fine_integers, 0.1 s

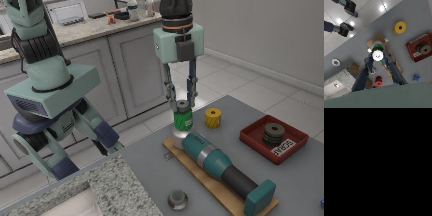R 555 -17 169, 0 1 -100, 73 68 0, 34. Base. Camera 742 -441 476, -42 71 -57, 89 44 -11
55481,-1739,16909,-12535,-28734,-75,3426,0,0,0

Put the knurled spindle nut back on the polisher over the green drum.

55393,-1784,16709,-19089,-24815,7,0,-11,-11,0
